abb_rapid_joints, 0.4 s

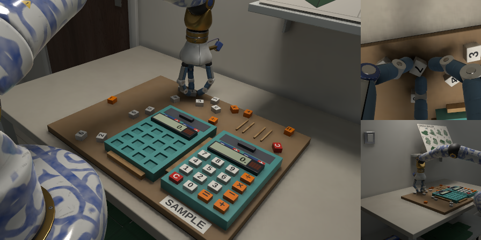R joints -31 71 -45 55 45 70 123, 665 133 841, 0 -1 -100, -63 -77 1, 24, tips 0 -20 146, 17 10 145, -17 10 145. Torso joints 534. Base. Camera 17 -328 1252, 66 51 -55, 64 -77 5
MoveAbsJ [-31.2,70.6,-45.2,54.6,45.3,69.5,122.5], vmax, fine, tool0;
g_MoveTo 23.7;
Set_thumb [0.0,-20.3,145.7];
Set_index [17.3,10.2,145.3];
Set_middle [-16.6,9.7,145.3];
Set_torso [533.7];
Set_base [0.0,0.0,0.0];

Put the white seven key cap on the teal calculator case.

MoveAbsJ [-30.1,70.9,-45.1,54.2,45.2,69.5,121.8], vmax, fine, tool0;
g_MoveTo 19.0;
Set_thumb [0.0,-18.6,145.4];
Set_index [16.1,9.0,145.2];
Set_middle [-13.9,7.8,145.0];
Set_base [-0.1,0.1,0.0];
